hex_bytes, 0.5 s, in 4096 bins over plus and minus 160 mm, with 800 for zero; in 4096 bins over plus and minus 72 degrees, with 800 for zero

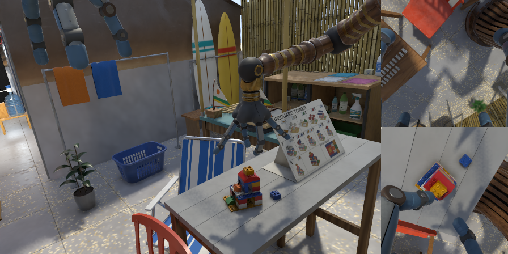R 187 407 876, 0 100 0, 22 0 -98, 51, tips 0 -36 179, 143 0 160, 0 35 179, -138 0 164. L -201 9 395, 0 100 0, 78 0 63, 195, tips 0 110 179, 110 0 179, 0 -110 179, -110 0 179. Base. Camera 642, -3 33 94, 100 10 0

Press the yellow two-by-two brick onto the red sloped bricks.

AC1B1A6C380080080069C8006958028018007FD8009678027F38007F87F78057FC800800800000800800800800800800800800800800800800800800800
